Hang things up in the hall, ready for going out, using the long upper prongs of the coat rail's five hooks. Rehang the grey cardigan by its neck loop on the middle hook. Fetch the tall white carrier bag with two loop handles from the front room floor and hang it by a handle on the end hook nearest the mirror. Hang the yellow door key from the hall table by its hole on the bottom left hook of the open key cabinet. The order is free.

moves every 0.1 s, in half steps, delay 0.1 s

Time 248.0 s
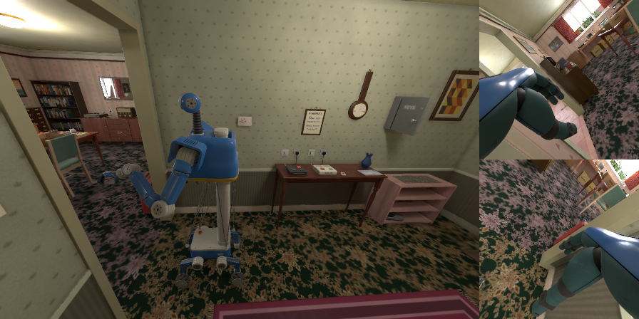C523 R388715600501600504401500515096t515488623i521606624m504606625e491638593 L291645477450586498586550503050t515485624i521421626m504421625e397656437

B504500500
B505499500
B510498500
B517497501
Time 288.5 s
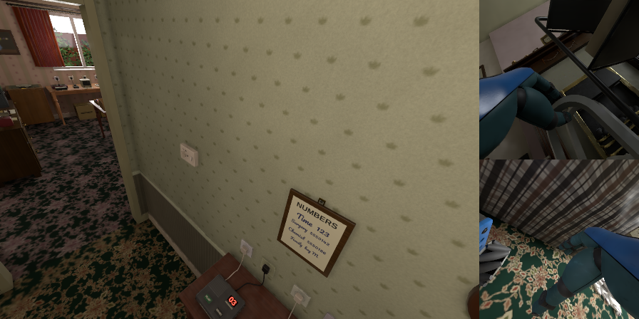C530 R844916750500600496600500507096t515488623i521606624m504606625e743839733 L935884939584534542469594485005t515465624i521442625m504447626e817850904

Lt500496500i500505500
Lt500501500i500505500
Lt500493497i500503498m500503498
Lt502483493i499510495m501506497
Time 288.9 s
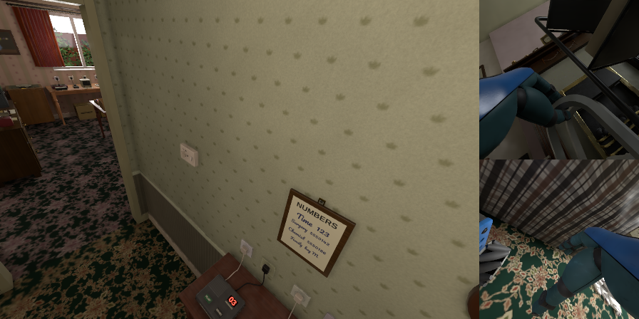C530 R844916750500600496600500507096t515488623i521606624m504606625e743839733 L935884939584534542469594485000t515462625i521446626m504450626e817850904

Lt503473488i499514492m501509495
hold
Li498512494
L500490500
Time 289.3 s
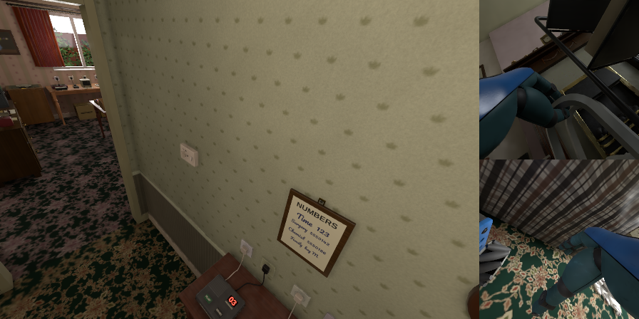C530 R844916750500600496600500507096t515488623i521606624m504606625e743839733 L935885939584534542469594485000t516458623i523450623m505454624e817850904

L500488500
hold
L499492498
hold
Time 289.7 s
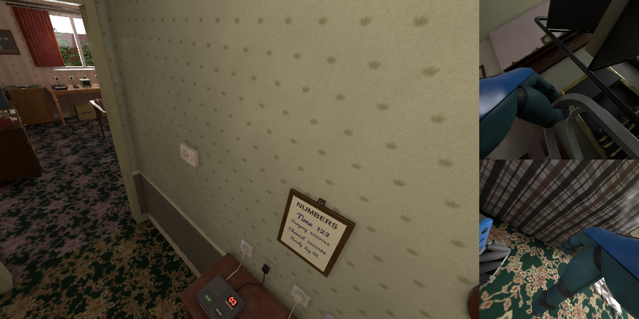C530 R844916750500600496600500507096t515488623i521606624m504606625e743839733 L935884940584534542469594485000t515458623i520449624m505454623e817850904

hold
hold
L499490498
L499488498
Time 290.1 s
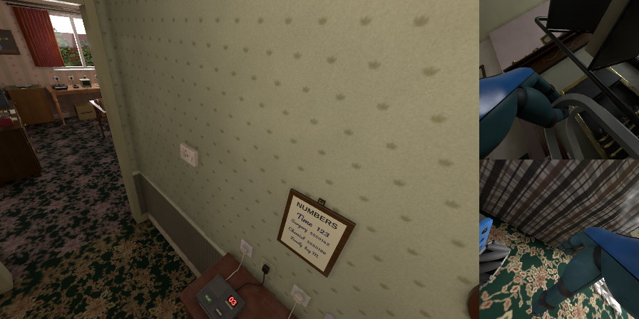C530 R844916750500600496600500507096t515488623i521606624m504606625e743839733 L935884939584534542469594485000t515458623i520449624m505454623e817850904

L498484501t503478490
L498482501
L499476498
L499466498
